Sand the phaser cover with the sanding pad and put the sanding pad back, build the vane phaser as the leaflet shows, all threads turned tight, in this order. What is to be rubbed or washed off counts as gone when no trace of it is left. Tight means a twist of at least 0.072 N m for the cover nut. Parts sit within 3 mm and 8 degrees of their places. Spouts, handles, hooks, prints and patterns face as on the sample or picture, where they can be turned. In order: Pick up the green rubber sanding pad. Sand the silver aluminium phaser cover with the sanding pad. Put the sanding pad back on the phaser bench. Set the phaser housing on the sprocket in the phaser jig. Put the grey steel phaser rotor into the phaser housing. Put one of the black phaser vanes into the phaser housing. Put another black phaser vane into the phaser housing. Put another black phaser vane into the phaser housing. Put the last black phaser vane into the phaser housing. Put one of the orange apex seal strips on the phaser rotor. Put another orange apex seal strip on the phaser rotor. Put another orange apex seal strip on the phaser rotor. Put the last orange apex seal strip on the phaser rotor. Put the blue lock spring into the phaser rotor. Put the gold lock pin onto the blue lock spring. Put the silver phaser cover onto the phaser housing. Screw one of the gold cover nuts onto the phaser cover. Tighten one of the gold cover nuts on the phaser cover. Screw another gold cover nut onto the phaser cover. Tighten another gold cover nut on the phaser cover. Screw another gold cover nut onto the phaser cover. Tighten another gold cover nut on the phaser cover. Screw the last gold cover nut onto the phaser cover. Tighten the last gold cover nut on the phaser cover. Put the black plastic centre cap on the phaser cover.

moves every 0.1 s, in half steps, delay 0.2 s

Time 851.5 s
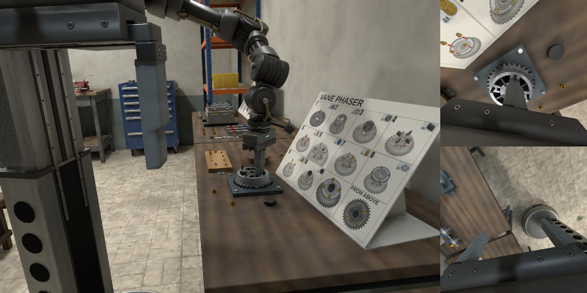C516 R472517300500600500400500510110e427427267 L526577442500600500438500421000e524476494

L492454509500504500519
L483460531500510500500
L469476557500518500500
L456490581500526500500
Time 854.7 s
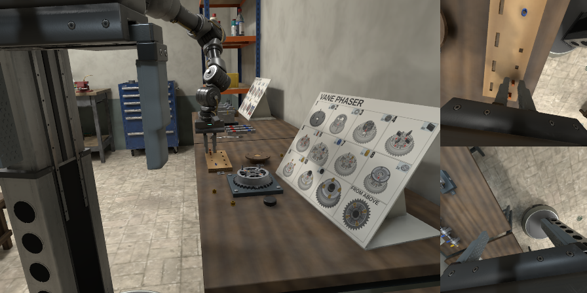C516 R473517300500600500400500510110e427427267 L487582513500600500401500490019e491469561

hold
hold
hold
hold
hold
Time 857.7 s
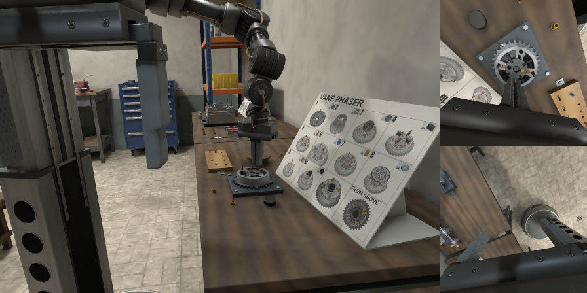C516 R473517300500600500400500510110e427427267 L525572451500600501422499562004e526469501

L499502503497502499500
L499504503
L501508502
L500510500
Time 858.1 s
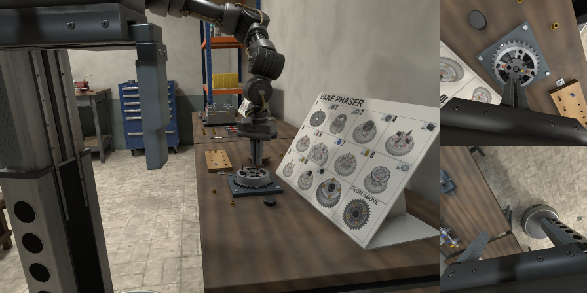C516 R473517300500600500400500510110e427427267 L525573451500600500422500563004e526469502

L500510500
L498512501
L500512500
L499512503
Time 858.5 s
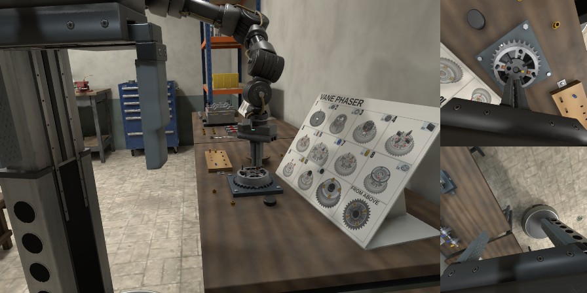C516 R472517300500600500400500510110e427427267 L525574451500600499422501563004e526470502

L499512503
L499510503500500500510
hold
L500502500
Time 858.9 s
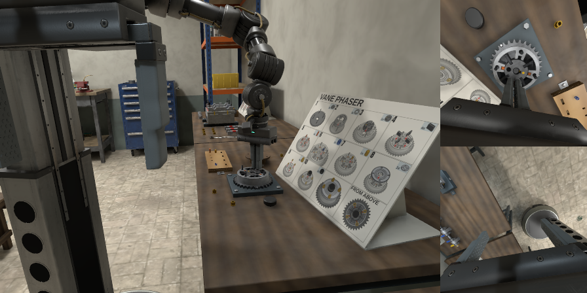C516 R472517300500600500400500510110e427427267 L525576451500600499422501563004e526471502

L502498499
hold
L500498500
hold
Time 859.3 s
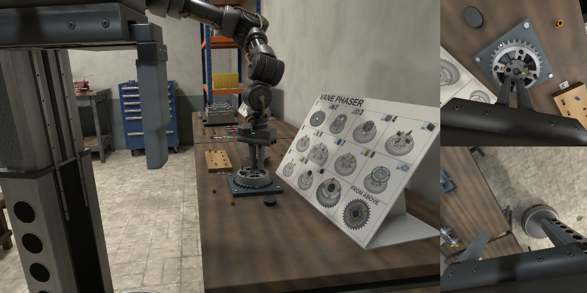C516 R473517300500600500400500510110e427428267 L525577451500600499422500563014e525472501

hold
L500494500
L500490500503500501500
L500486500
L498488501
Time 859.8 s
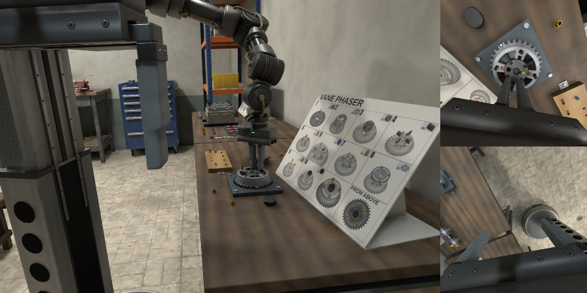C516 R473517300500600500400500510110e427427267 L525576451500600499422500563014e526471502

L498492501
hold
hold
L500500500500500500486
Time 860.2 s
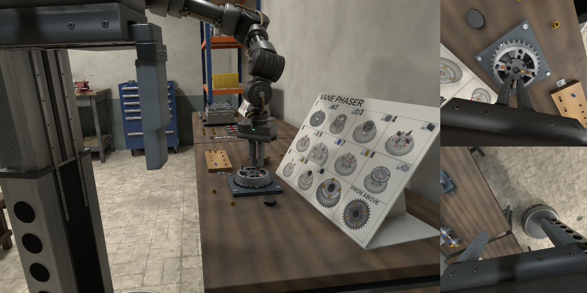C516 R473517300500600500400500510110e427427267 L525574451500600501422499563014e526470501

hold
L500500500
hold
L501502502
L500508500
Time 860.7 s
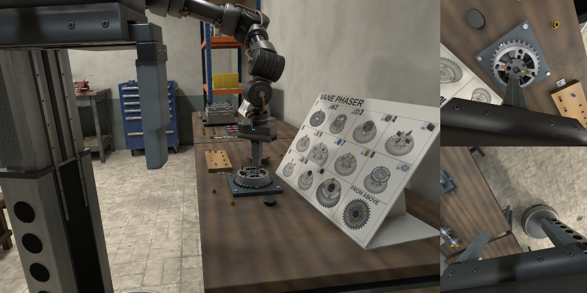C516 R473517300500600500400500510110e427427267 L525574451500600501422499563000e526470501

L500512500
L500514500
L498514501
L498518501
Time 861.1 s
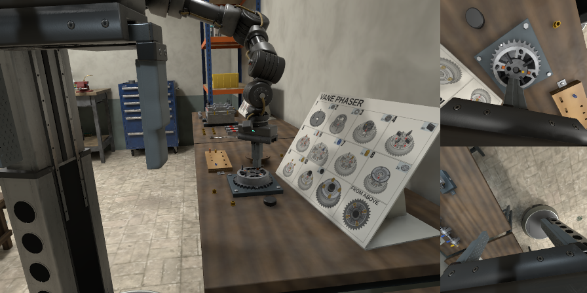C516 R473517300500600500400500510110e427427267 L525575451500600501422499563000e526471501

hold
L500508500
hold
hold
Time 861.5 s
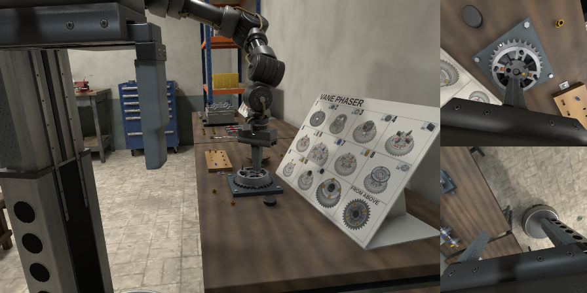C516 R472517300500600500400500510110e427427267 L525577451500600501422499563000e525472500

L500494500
L501482502
L499464504500498500500
L493454511500496500519
L481462532500490500500
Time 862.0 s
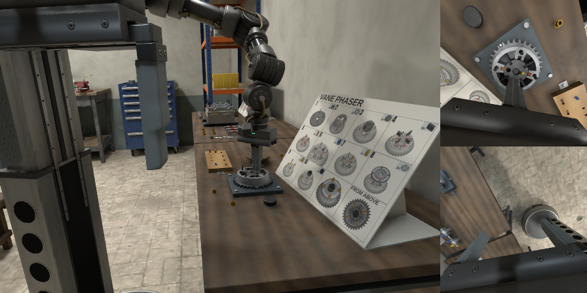C516 R473517300500600500400500510110e427428267 L525576451500600501422499563000e526471501

L469476557500482500500
L456492583500476500500
L448498596500470500500
L443500604500468500500
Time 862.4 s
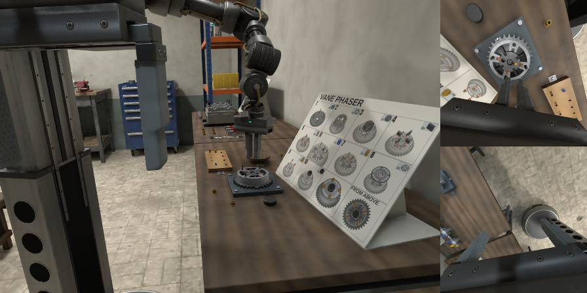C516 R472517300500600500400500510110e427427267 L522569457500600501418500557019e526467508

L443500604500468500500
L441500605500468500500
L443500604500468500500
L443498606500468500500e431484602
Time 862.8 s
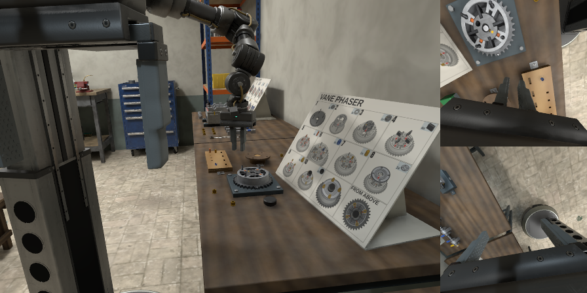C516 R473517300500600500400500510110e427427267 L511568477500600500408500538019e518467529

L444500604501468502500
L443500604501468502500
L442500602500468500500
L448502594500470500500
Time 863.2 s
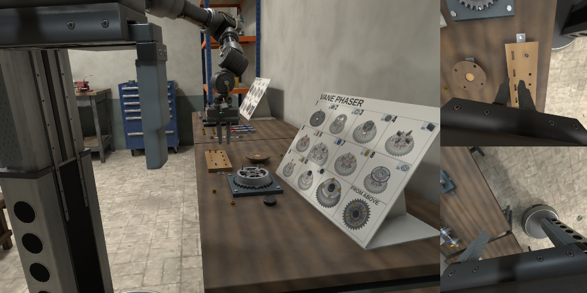C516 R473517300500600500400500510110e427428267 L500568498500600500401500516019e504464550

L455510585500474500500
L465524565500480500500
L478536541500488500500
L489536518500494500500
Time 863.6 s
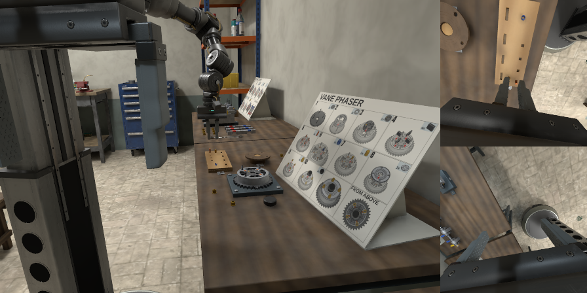C516 R472517300500600500400500510110e427428267 L489569518500600500400500495019e486460567

L498530507
L500516500
hold
L500500500
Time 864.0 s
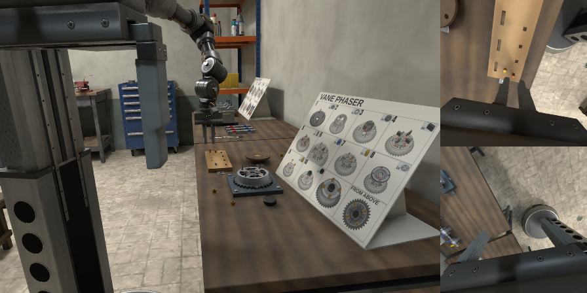C516 R473517300500600500400500510110e427428267 L486576524500600500401500489019e481462569

hold
hold
L502504499
L502510499
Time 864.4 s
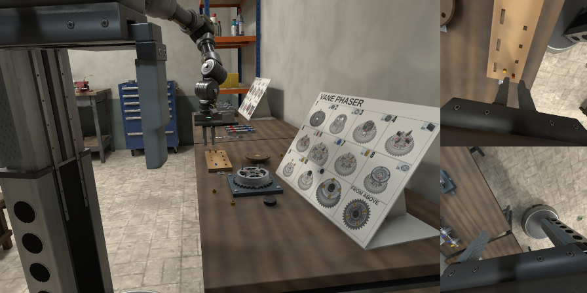C516 R472517300500600500400500510110e427428267 L486576524500600500401500489019e481462569

L501518502
L501524502
L500522500
L500514500
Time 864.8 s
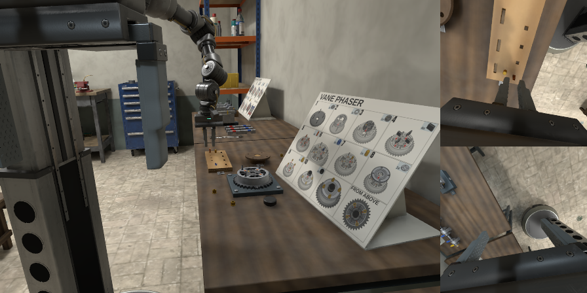C516 R473517300500600500400500510110e427428267 L486578524500600500401500489019e482463568

L500506500
hold
hold
L500504500498500501481
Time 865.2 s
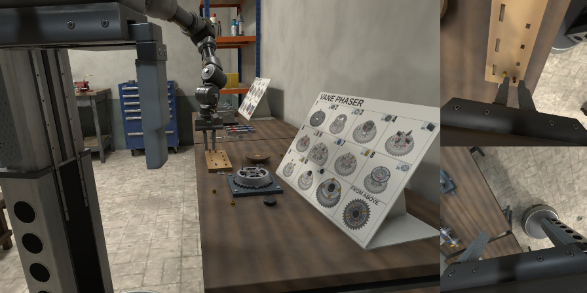C516 R472517300500600500400500510110e427427267 L486581524500600500401500489019e482465567

hold
hold
hold
hold
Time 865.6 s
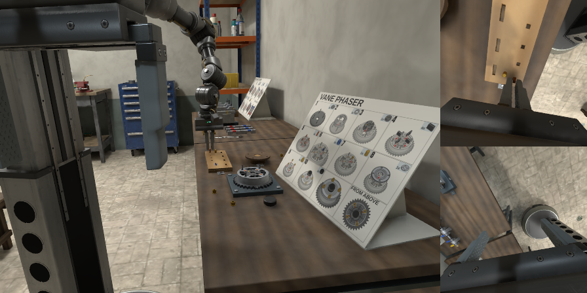C516 R473517300500600500400500510110e427428267 L486581524500600500401500489005e482465568

hold
L500492500
L499478498
L504456488500502500500e505476502
L510440473500506500500
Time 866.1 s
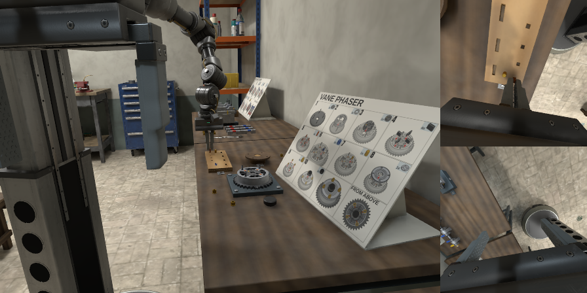C516 R473517300500600500400500510110e427428267 L486581524500600500401500489004e482465568

L521440444502516499500
L533452417502524499500
L543468397501528502500
L545484392501528502500
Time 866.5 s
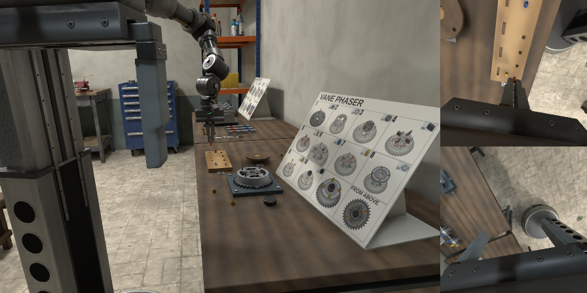C516 R472517300500600500400500510110e427427267 L488571518500600500400500494004e485460567

L544494388500530500500e603522393
L544498388500530500500e595518383
L542498388500532500500e584512382
L542500388500530500500
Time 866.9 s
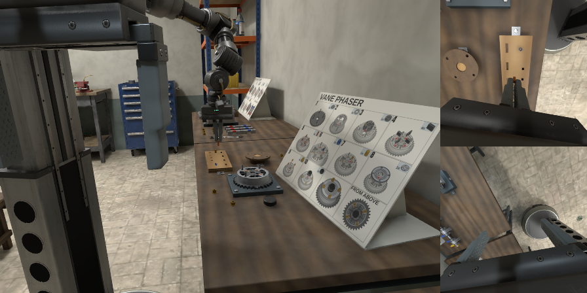C516 R473517300500600500400500510110e427427267 L497566497500600500401500514004e504465550

L543500390500530500500
L543500390500530500500
L541500391500530500500
L542500388500530500500
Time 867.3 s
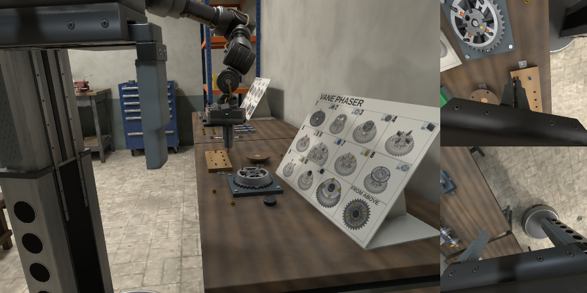C516 R473517300500600500400500510110e427427267 L506566474500600500406500535004e520467526

L541498397499528498500
L536500407499524498500
L526512434500518500500
L515524459498512501500
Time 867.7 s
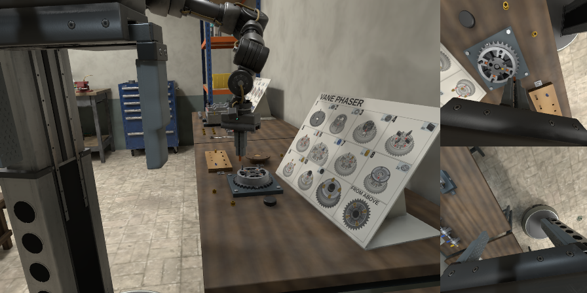C516 R473517300500600500400500510110e427427267 L514566452500600501416500554004e526468504

L508530480
L502528495
L501516502
hold
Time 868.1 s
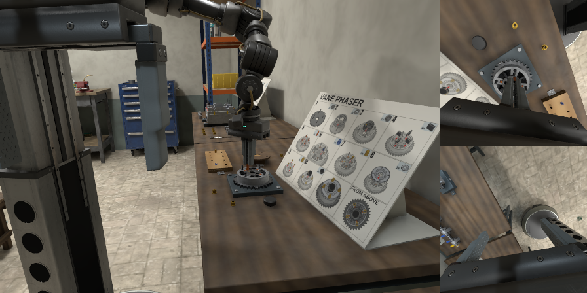C516 R473517300500600500400500510110e427427267 L518570442500600500421500562004e527470494

hold
hold
L498500501502502499500
L497502499
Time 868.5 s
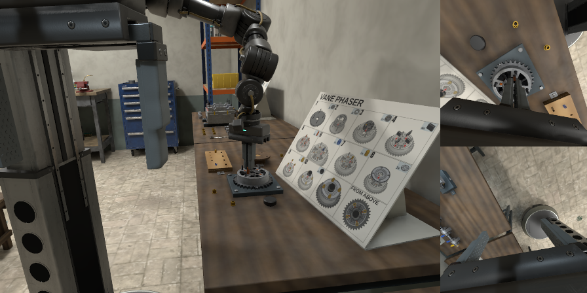C516 R473517300500600500400500510110e427427267 L518572442500600500421500562004e526471494

L497504499500502500500
L498508501500502500500
L498510501
L500510500
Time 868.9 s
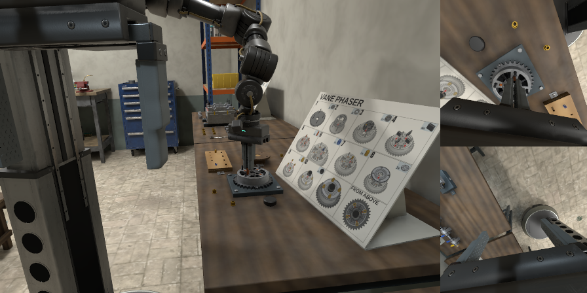C516 R473517300500600500400500510110e427427267 L518573441500600500422500562004e526472493

L499512503
L501512502
L499514503
L499514503
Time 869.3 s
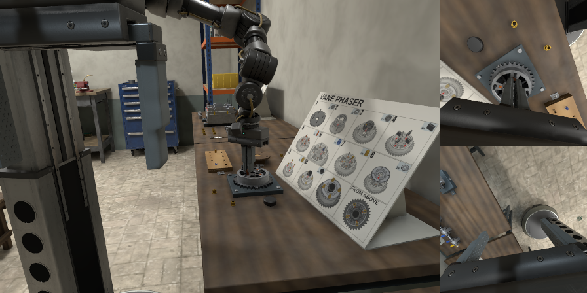C516 R473517300500600500400500510110e427427267 L518574441500600500422500563004e526473493

L498510501500500500510
hold
L500500500
hold
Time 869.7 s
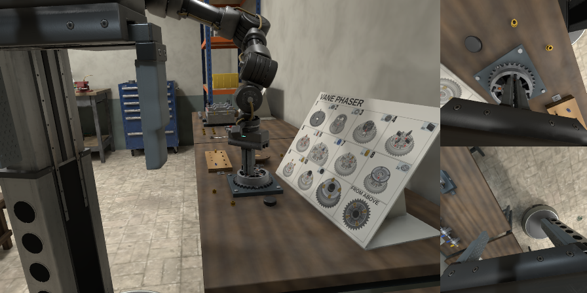C516 R472517300500600500400500510110e427427267 L518576442500600500422500563010e525474492

hold
hold
L500496500
L500490500
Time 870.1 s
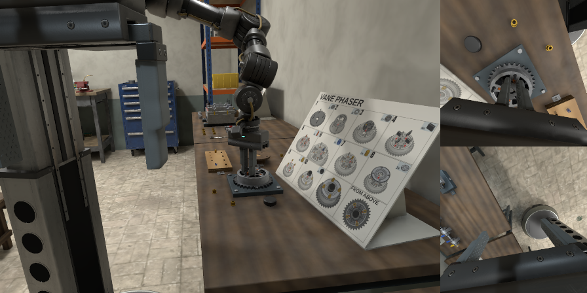C516 R472517300500600500400500510110e427427267 L518576441500600500422500563014e525474492

L500486500
L500488500
L500492500
hold
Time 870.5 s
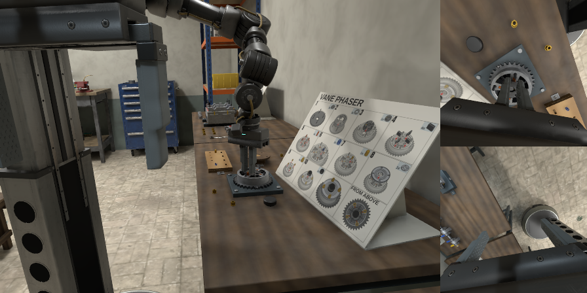C516 R473517300500600500400500510110e427427267 L518575441500600500422500563014e526473493

hold
L500500500500500500486
hold
hold
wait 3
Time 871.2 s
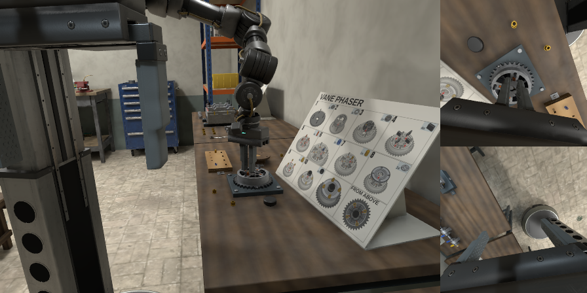C516 R473517300500600500400500510110e427427267 L518574441500600500422500563014e526473493

hold
L500504500
L500510500
L501514502
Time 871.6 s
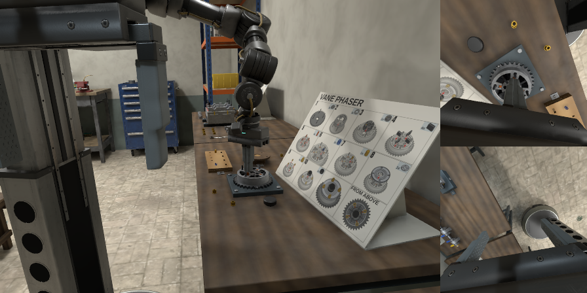C516 R473517300500600500400500510110e427427267 L518574441500600500422500563000e526473493

L499516503
L498516501
L498516501
hold
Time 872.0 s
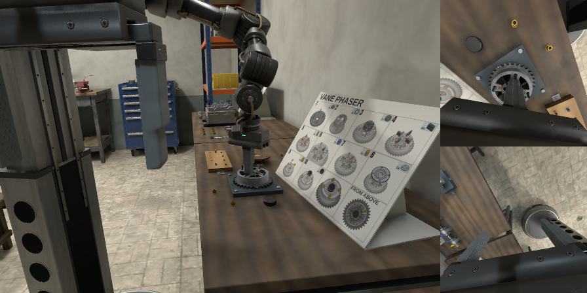C516 R472517300500600500400500510110e427427267 L518576441500600500422500563000e525474492

hold
L501498502
L501486502
L499468503500498500500
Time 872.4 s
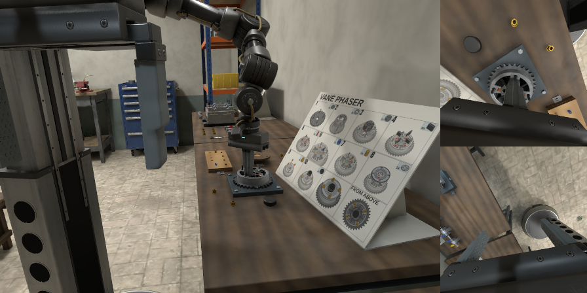C516 R472517300500600500400500510110e427427267 L518577441500600500422500563000e525475492

L496456506500496500522
L485460524500488500500
L474472543500478500500
L464488561501468502500
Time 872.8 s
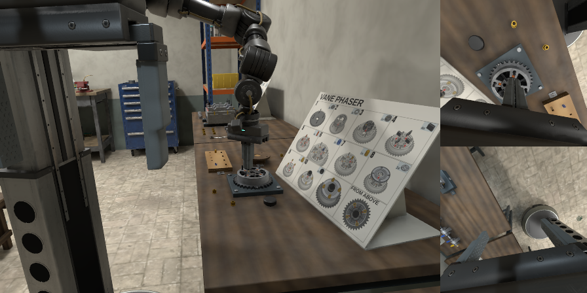C516 R473517300500600500400500510110e427427267 L517571442500600500421500561007e526472494

L460496569500464500500
L457500572500462500500
L457500572500462500500
L459500571501462502500
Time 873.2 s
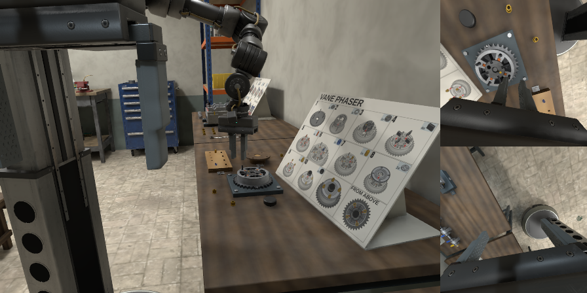C516 R473517300500600500400500510110e427427267 L510568455500600500409500542022e525471505

L459500571501462502500
L459500571500462500500
L458502569500464500500
L461512564500466500500
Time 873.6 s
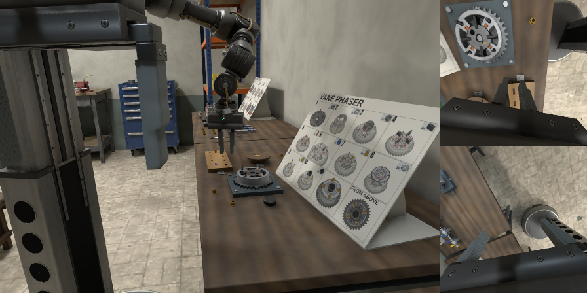C516 R473517300500600500400500510110e427427267 L502568469500600500401500516022e520472519

L467522558500470500500
L474534543500478500500
L486540526500486500500e476518523
L491536511
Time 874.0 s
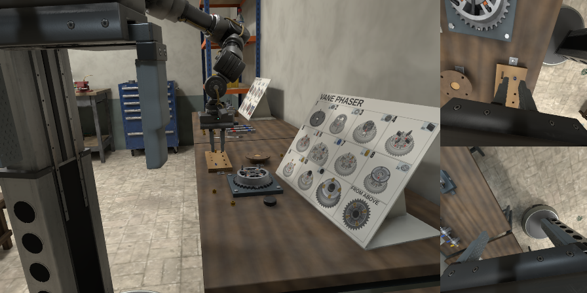C516 R472517300500600500400500510110e427427267 L494571482500600500400500493022e513474533

L498528505
hold
L500504500
hold
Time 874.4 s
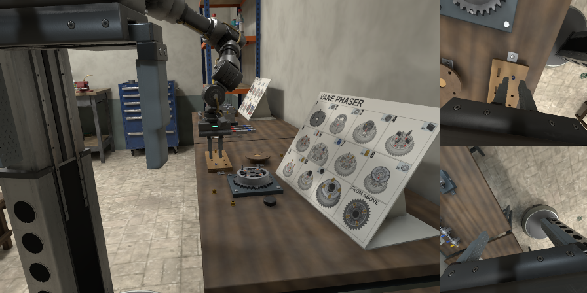C516 R473517300500600500400500510110e427427267 L493578484500600500401500489022e509477537

hold
L502510499
L502520499
L500526500
L500524500
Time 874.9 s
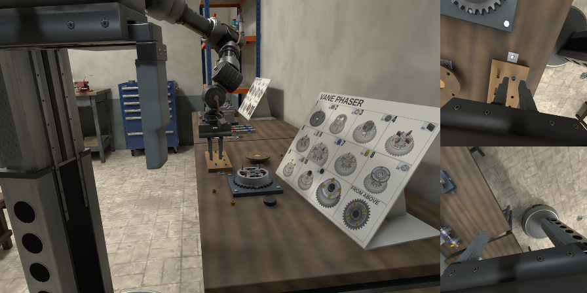C516 R473517300500600500400500510110e427427267 L493579484500600500401500489022e509478537

L500516500
hold
hold
L500500500500498500497
